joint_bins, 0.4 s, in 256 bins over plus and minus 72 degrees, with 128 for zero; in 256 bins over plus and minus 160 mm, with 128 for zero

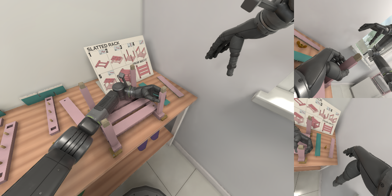R joints 128 68 -78 109 -92 94 -140, 465 -327 1089, 0 0 -100, 100 0 0, 96, tips 15 -12 123, 21 106 124, 4 106 125, -13 107 122, -28 104 102. L joints 68 -2 -47 45 130 -79 -1, 492 -146 910, -85 -52 1, -52 85 -7, 23, tips 19 -28 124, 22 -67 126, 5 -66 126, -11 -65 121, -28 -62 109. Torso joints 179. Base. Camera 161 -16 1263, 69 -14 -71, -17 -99 3

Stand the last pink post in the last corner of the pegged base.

128 128 128 128 128 128 128 255 128 128 128 128 128 128 128 128 128 128 128 128 128 128 128 128 128 128 127 128 128 127 21 128 128 128 128 128 128 128 128 128 128 128 128 128 128 128 128 128 128 128
